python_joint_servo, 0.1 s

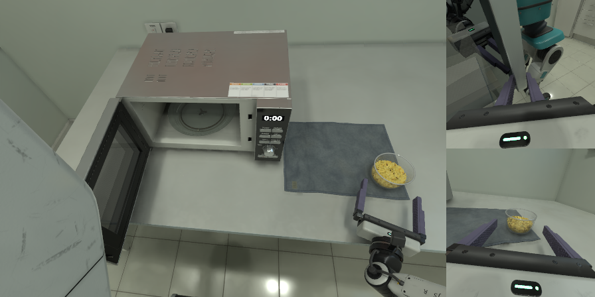R joints 68 74 -132 103 -45 -73 -33, 488 -518 57, 93 -35 -14, -35 -93 0, 128. L joints 90 89 -122 96 -37 87 -125, 238 332 102, -34 -80 -50, -92 40 -1, 32. Torso joints 336. Camera 164 -118 741, 55 13 -83, 11 -99 -9
right.servo_j([1.193, 1.294, -2.304, 1.804, -0.791, -1.277, -0.573])
right.gripper.move(0.128)
left.servo_j([1.569, 1.555, -2.126, 1.668, -0.640, 1.512, -2.189])
left.gripper.move(0.032)
torso.move(0.336)

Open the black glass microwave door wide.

right.servo_j([1.194, 1.297, -2.304, 1.807, -0.793, -1.278, -0.573])
left.servo_j([1.556, 1.511, -2.109, 1.551, -0.665, 1.627, -2.269])
left.gripper.move(0.000)
